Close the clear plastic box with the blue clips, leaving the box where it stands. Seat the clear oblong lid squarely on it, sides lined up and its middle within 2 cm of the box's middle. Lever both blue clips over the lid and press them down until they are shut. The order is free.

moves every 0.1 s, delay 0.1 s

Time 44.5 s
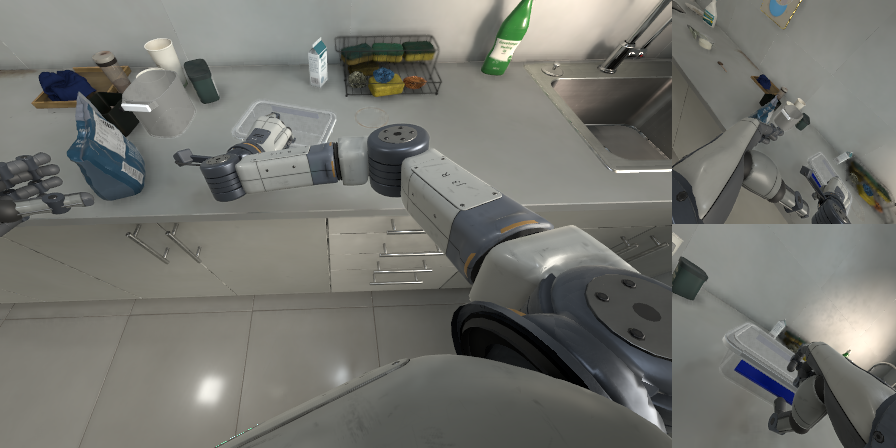C558 R465602365512586550521449583025t516519607i517575606m507543571r490541563l479540557e522565317 L419558299556530577583491444096t515512623i521394624m504394625r487393622l472396602e409585196

R501500502482500504500t500503499i500496501
R501500502482500505500t500504499i500496501m500500499r500500499
R501501502481499505500t500505499i500496501l500500499
R501501501482499504500t500504499m500500499
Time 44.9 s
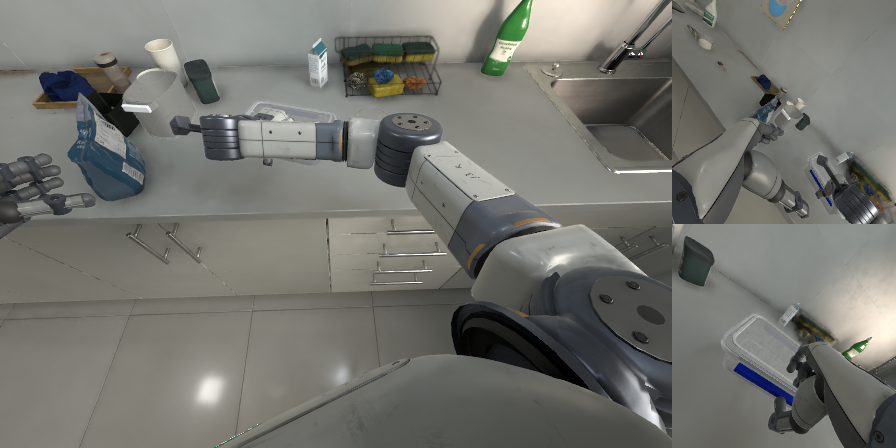C558 R468598366506596526525473593023t516520606i517573605m507543570r490541562l479540557e526558320 L421555302557530576581491443096t515512623i521394624m504394625r487393622l472396602e408582199

R501502501483500504500t500503500
R500503501484500504500
R500503501487499503500t500502500i500498502l501500500
R500504501490499502500t501502500i500498502m500500501l501500501
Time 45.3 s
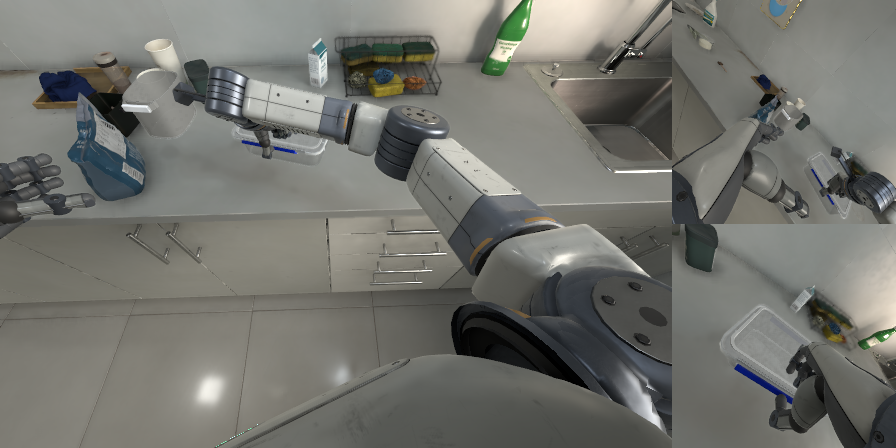C558 R468597366500600504526496596019t516523606i517570605m507543569r490541562l478540556e527556320 L421555302557530576581491443096t515512623i521394624m504394625r487393622l472396602e408582199

Rt501503499i500497502
R500506499497499500500t500504499i500497501
Rt500504499i500497501m500500499l500500499
R499506498m500500499
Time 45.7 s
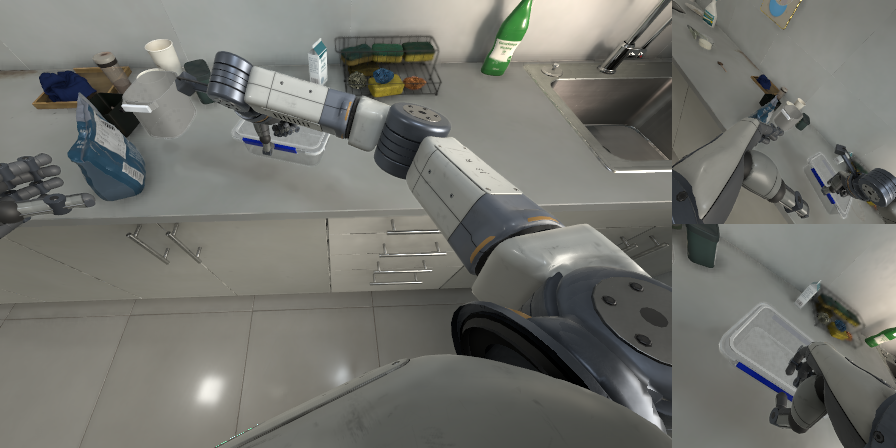C558 R468596367499600499525501597015t517526605i518568605m507543570r490541562l479540556e527555321 L421555302557530576581491443096t515512623i521394624m504394625r487393622l472396602e408582199

Ri500498502l500500499
Rm500500501l500500501
R500506499498500500500i500498502r500500501
Rt501502500
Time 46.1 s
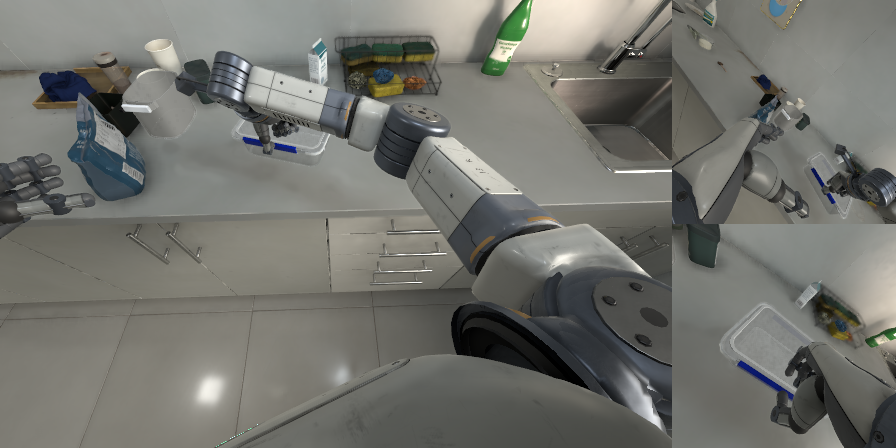C558 R468596367499600499525501597012t517527605i518566605m507543570r490541562l479540556e527555321 L421555302557530576581491443096t515512623i521394624m504394625r487393622l472396602e408582199

Rt501502500i500498501
Rt501502500
R500506499m500500501
R500505499498500499500t501499501i500501502m500500502r500500502l500500501
R501502500t500498501i499503503m500500503l500499502
